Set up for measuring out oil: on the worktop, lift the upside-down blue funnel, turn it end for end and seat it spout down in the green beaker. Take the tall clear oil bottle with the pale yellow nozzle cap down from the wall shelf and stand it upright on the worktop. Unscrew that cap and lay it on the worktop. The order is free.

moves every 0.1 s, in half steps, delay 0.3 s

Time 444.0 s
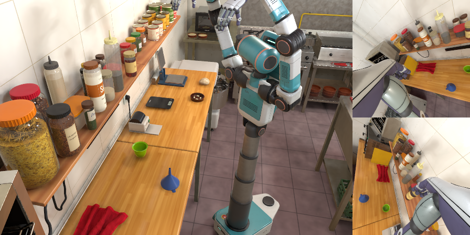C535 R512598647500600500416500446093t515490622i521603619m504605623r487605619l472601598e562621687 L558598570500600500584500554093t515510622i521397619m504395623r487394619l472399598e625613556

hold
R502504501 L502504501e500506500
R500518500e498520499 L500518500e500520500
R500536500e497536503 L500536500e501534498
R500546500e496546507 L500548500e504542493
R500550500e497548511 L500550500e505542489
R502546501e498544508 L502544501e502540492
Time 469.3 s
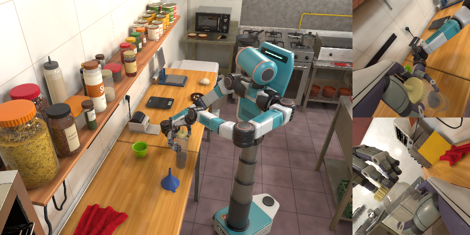C535 R510786595585500447447498415065t516507623i521590623m504584623r488586620l472588605e545776691 L510767596500600500576500435061t515491622i521416623m504416623r487414620l472412605e578708516

Lt500492499i500503500m500503499r500506500l500502501
Lt501477496i500512500m500508499l500505501
Lt503465491i500521498m500512498l500506501
Lt503464490i500522498m500513498
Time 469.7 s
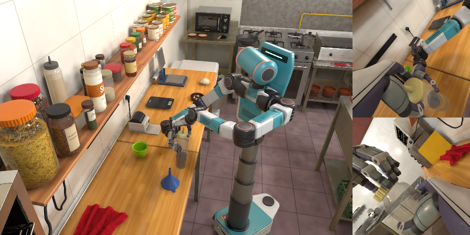C535 R510786595585500447447498415065t516507623i521589623m504584623r488586620l472588605e545776691 L510767596500600500576500435057t515489622i521417623m504417623r488419620l472415605e578708516

L502498501500498500500t503463489i499524497m501515498r500501500l500502501
R502500499500504500500 L502498501500486500500m501515497r500502500l500502501
R502500499500508500500 L500498500500468500500
R504500501500512500500e509502505 L501500502500442500500t504464488m500516497e490518512
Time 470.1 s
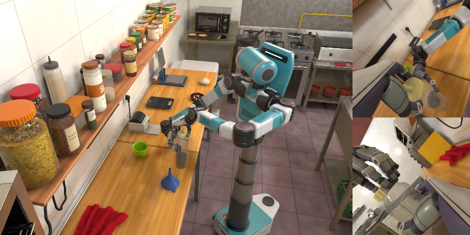C535 R510786595585500447447498415065t516507623i521589623m504584623r488586620l472588605e545776691 L510767596500600500576500435053t515486622i521419623m504417623r488423620l472421607e578708516

R504500501500518500500 L499500502500414500500e477538527
R501500502500522500500 L498500501500398500500r500506499
R503500503500522500500 L498500501500392500500e456512562
R501500502500524500500t499540489i500481501r501494500e535500521 L496500501498390499500
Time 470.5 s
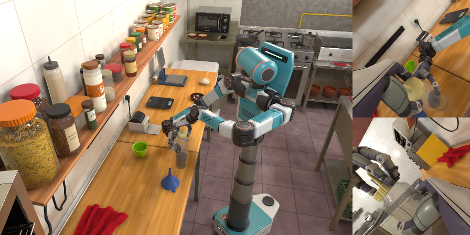C535 R510786595581500441441498419065t516507623i521589623m504584623r488586620l472588605e549776694 L510767596500600500593500464053t515485622i521418623m504417623r487424620l472423607e576711518

R502500501500524500500 L496500499498390499500t503464488r501503500
R504500501500522500500 L499500498498392499500r501501500
R504500501500522500500 L499500498498392499500e462498593
R504500501500520500500 L499500498496400499500e470492585
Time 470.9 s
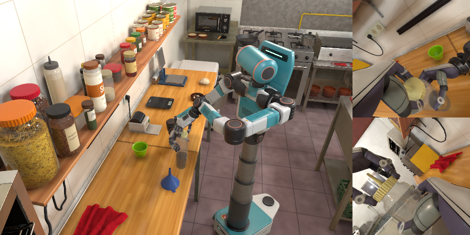C535 R510786595570500428428498431065t515507623i521589623m504584623r488586620l472588605e556777698 L509766597501600501590499543052t516485622i521418623m503418623r487425619l472423607e566714534

R504500499500518500500 L499500498496418501500e479480569
R504500499500512500500 L501498498496444501500t502464488r500503499e489472545
L502494499498474499500
R502500499 L501492498
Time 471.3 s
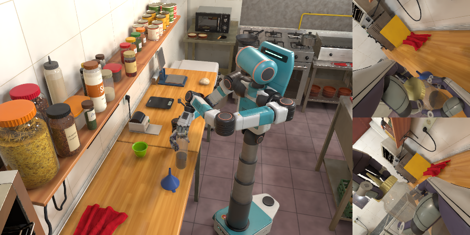C535 R509786595557500418418498443065t515507623i522589623m504584623r488586620l472588605e563778701 L509766596500600502535498594052t516485622i521418623m503417623r488425620l472423607e560712551

R501500496 L499494496i499525496r500504499
hold
hold
hold
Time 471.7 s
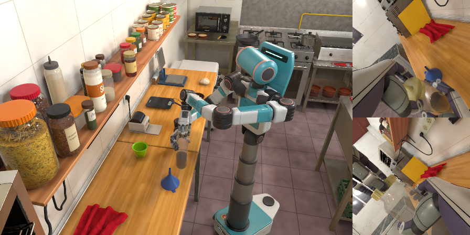C535 R510786595554500416416498446065t515507623i522589623m504584623r488586620l472588605e564778702 L509765596500600501517499599052t516485622i521418623m503418623r487425619l472423607e559710554

L500500500t501464488
R502500501
L500500500
L498500499
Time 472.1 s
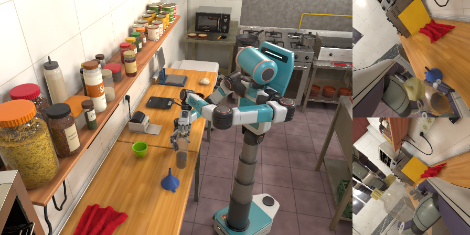C535 R510786595555500416416498446065t515507623i522589623m504584623r488586620l472588605e564778702 L509765596500600501517499598052t516486622i521419623m503418623r487426619l472423607e559710553

hold
Lt500463487m502516496r501503500
L500500500
L500498500
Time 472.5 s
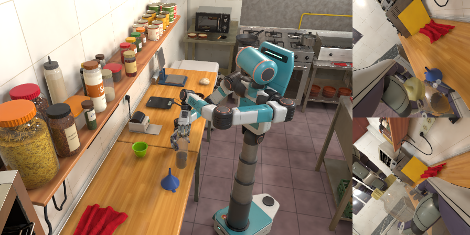C535 R510786595554501416416498446065t515507623i522589623m504584623r488586620l472588605e564778702 L509765596500600501517499598052t516486622i521419623m503418623r487426619l472423607e559710554

L500488500
L499478496500502500500
L494472477500508500500
L487470454500516500500
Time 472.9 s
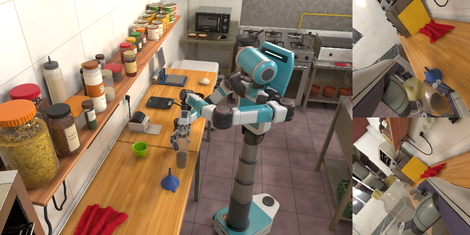C535 R510786595554500416416498446065t515507623i522589623m504584623r488586620l472588605e564778702 L509765596500600501517499598052t514486622i521419623m504418623r488425619l472423607e559709554

Rt501540489i499482501m500488499r499494500l501499500 L478480429500524500500
L471494408500528500500
Rl501500500 L469504401500532500500
Rl500503499 L471512403500534500500
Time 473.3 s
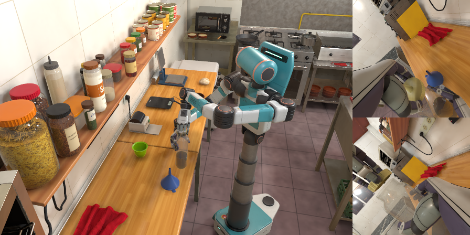C535 R510786595555501416416498445065t515507623i522589623m504584623r488586620l472588605e564778702 L506759589500600500526500597052t514486622i521419623m504417623r488425619l472423607e562704545

L473528410499532502500
Rm501488498l499499500 L473546417499532502500
L476566428500530500500t503463488i499524497
Rl499500500 L480576435500528500500
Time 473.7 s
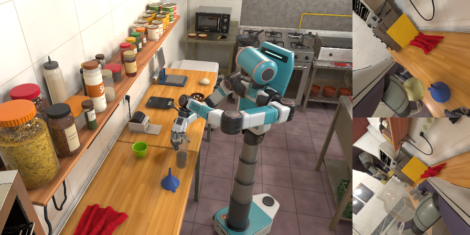C535 R510786595555501416416498445065t515507623i521589623m503584624r487586620l473589604e564778702 L499761568500600500549500587052t514486622i521419623m504417623r488425619l472423607e569704528

Rr501494500l500503499 L482580440501528502500
L482580442501528502500
L481582440500528500500
Rl500502499 L479582439500528500500
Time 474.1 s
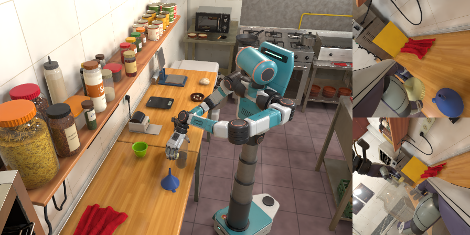C535 R510786595555501416416498445065t515507623i521589623m504584623r487586620l472589604e564778702 L494776552501600500567500574053t515486622i521419623m504418623r488425619l472423607e576711519

L480580442499528502500
Rl500503499 L482580442501526502500
Rl500504499 L481582440502526501500
L481582440500528500500
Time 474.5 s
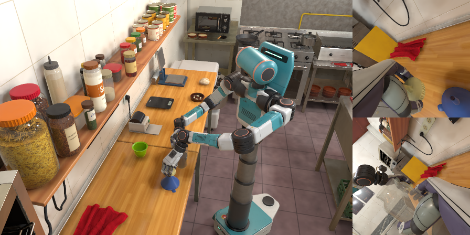C535 R510786595554501416416498446065t516507623i521589623m504584623r488586620l472592603e564778702 L490794538501600500582499557053t515486622i521419623m504418623r488425619l472423607e580721515

Rl500499500 L484580449499526502500t503463487
L487580461501524502500
Rl499500500 L492578477501522502500
Rl500503499 L495572490499520502500
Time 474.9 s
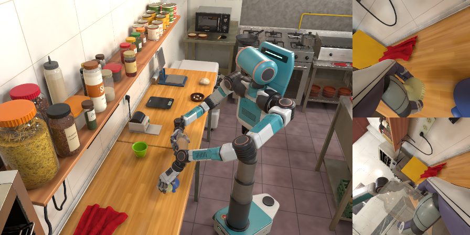C535 R510786595554501416416498446065t516507623i521589623m504584623r488586620l472596602e564778702 L486812525501600500592499539053t515486622i521419623m504418623r488425619l472423607e581731516

L497554497500514500500
L498534499500508500500
Rl500499500 L500516500
hold
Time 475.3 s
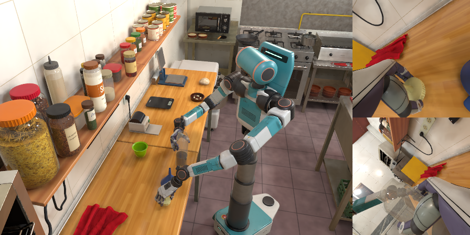C535 R510786595554501416416498446065t516507623i521589623m504584623r488586620l472596601e564778702 L484828521500600500597500523053t515486622i521419623m504418623r488425619l472423607e580741523

hold
Rl500503499
Rl500504498
hold
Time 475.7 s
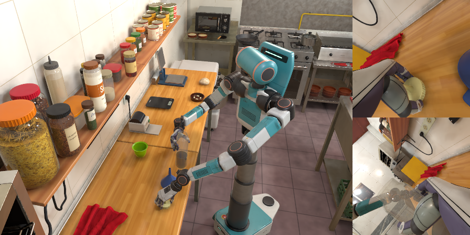C535 R510786595555501416416498445065t516507623i521589623m504584623r488586620l472596601e564778702 L484831521500600500598500521053t515486622i521419623m504418623r488425619l472423607e579743524

Rl499500500
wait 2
L499502502
Rt500540488l501501499 L501506502
L502510501
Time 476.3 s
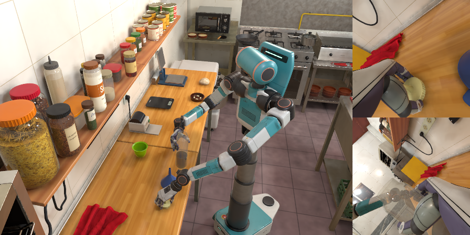C535 R510786595555501416416498445065t516507623i521589623m504584623r488586620l471598600e564778702 L484831521500600500598500521053t515486622i521419623m504418623r488425619l472423607e579743524

L502514501
R500498500 L500498500
hold
hold
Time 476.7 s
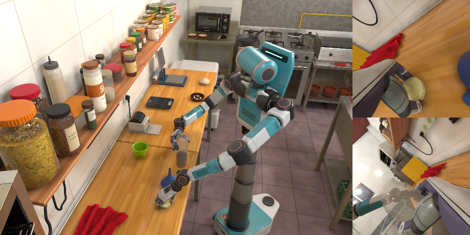C535 R510786595555501416416498445065t515507623i521589623m504584623r488586620l472599599e564778702 L484832521500600500598500521052t515485622i521419623m504417623r488425619l472423607e579744525

L502500501
hold
hold
R501500498t500533492i499487501m500491499r500495500l500499501
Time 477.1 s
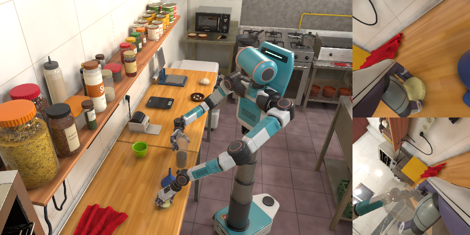C535 R510786595555501416416498445065t515507623i521589623m504584623r488586620l472599599e564778702 L484832521500600500598500521052t515485622i521419623m504417623r488425620l472423607e579743525

Rt500525497i499496500m500495499r500496500
Rt499501503i500516494m500510497r500506500l499503499
Rt501471494i500533483m500528491r500519496l498511493
Rt501457484i500534481m500542482r500537485l497518485
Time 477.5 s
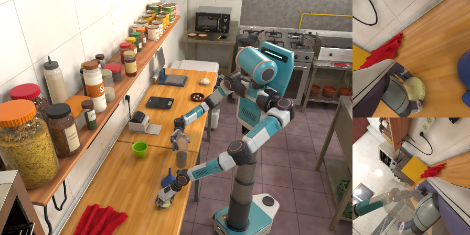C535 R510786595555501416416498445066t515507623i521591622m504585623r488587620l472599600e564778702 L484832521500600500598500521052t516485622i521419623m504417623r488425620l472423607e579743525

Rt499464484i500524483m500533485r500537481l498518483
Rt498481486r500525485l498515484
Rt499494493i500504495m501507494r500511492
Rt500497496i500502498
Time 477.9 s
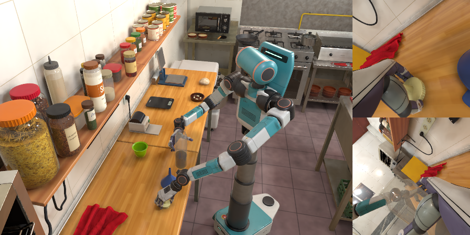C535 R510786595555500416416498445093t516474616i521623606m503620611r488615611l470613590e564778702 L484832521500600500598500521052t516485622i521419623m504417623r488425619l472423607e579743525

hold
hold
hold
R496500507 Lt501475494i499516499m500511498r500502500
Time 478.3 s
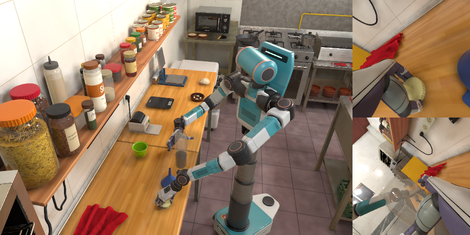C535 R510786595555500416416498445093t515463605i521631599m504632603r488632600l468624577e564778702 L484832521500600500598500521052t516485622i521419623m504417623r488425620l472423607e579743525

R491498516 Lt500494499i500504500m500502500r500501500
R487498523 Lt500501500i500499500m500499500r500499500
R486498527 L502500501l500499500
R484498526 Lt500501500i500499500m500499500r500499500l500498500
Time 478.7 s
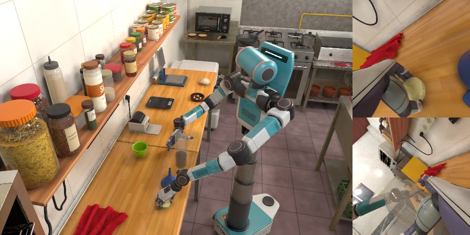C535 R509786596555501416416498445093t515463605i521631599m504632603r488632600l468624577e564778703 L484832521500600500598499521054t516486623i521418623m504417623r487425620l472423607e579743525

R480500523 L501498498r500498500
R480500525 L501480498t500503500i500497500m500496500r500496500l500496499
R484498526 L501460498t499508499i500492499m500493500r500490500l500491498
R483498528 L500442500t499510499i500490499m500491500r500487500l500489497
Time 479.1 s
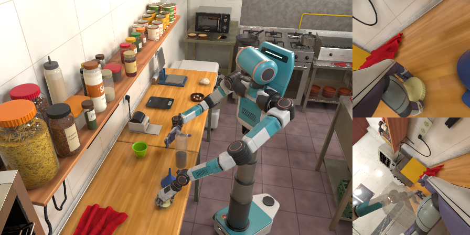C535 R505786602554500416416498446093t515463605i521631599m504632603r488632600l468624577e564777704 L484832521500600501598500521058t516488623i522416623m504415623r487423620l472422607e579743524

R483498528501502498500 L503430505500502500500i500491498m500492499r500488500l500489496
R479498529500504500500 L504426520500508500500i500496499m500496500
R476496530498508501500e501496504 L509430538500514500500i499500500m500499500
R475494526493512502500e508502500 L515440561500522500500t500499500m500502500
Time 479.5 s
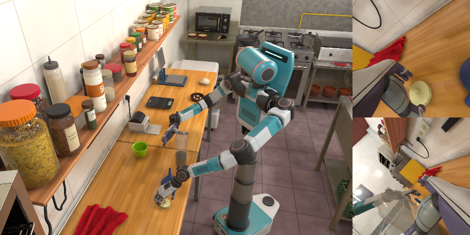C535 R501786608554500416416499446093t515463605i521631599m504632603r488632600l468624577e563775705 L484820521500600500598500520077t515498622i522406622m504406623r487410620l472410604e581735518

R475494520493514504500 L518450579500528500500i500502501
R479494513493514504500 L518458587501532498500
R481494509493516504500 L515460588501532498500
R481494507491516503500 L513460589502532501500
